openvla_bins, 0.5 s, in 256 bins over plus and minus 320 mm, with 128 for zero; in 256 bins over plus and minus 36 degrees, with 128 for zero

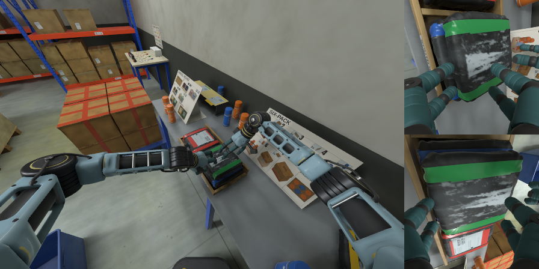R 137 87 675, -41 66 63, -79 9 -61, 93, tips 19 -57 131, 19 52 132, -19 51 132, -19 -58 131. L 25 136 635, 47 26 84, 75 -62 -23, 47, tips 19 33 131, 19 -31 131, -19 -29 131, -19 33 131. Base. Head 0 44. Camera 1529, 0 -72 -70

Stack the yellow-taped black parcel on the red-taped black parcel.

135 141 111 128 150 152 210 128 128 128 128 128 128 128 128 128 128 128 128 133 136 112 129 155 150 112 128 128 128 128 128 128 128 128 128 128 128 128 128 128 128 128 128
